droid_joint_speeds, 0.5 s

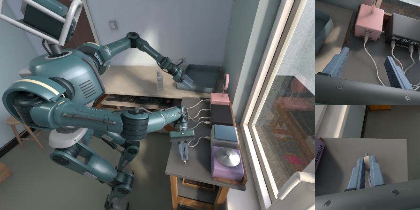R joints 78 7 -113 63 65 -103 -32, 517 -180 27, 5 -73 -68, -100 -7 0, 11. L joints 102 56 -123 101 -133 31 64, 602 270 154, 73 -17 -67, -21 -98 1, 70. Torso joints 345. Base. Camera 472 -572 620, -9 80 -59, 99 4 -10

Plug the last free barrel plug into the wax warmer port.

[0.19, 0.23, -0.13, 0.63, -0.28, 0.19, -0.21, 0.95, 0.00, 0.00, 0.00, 0.00, 0.00, 0.00, 0.00, 0.36, 0.000, 0.000, 0.000, 0.000]
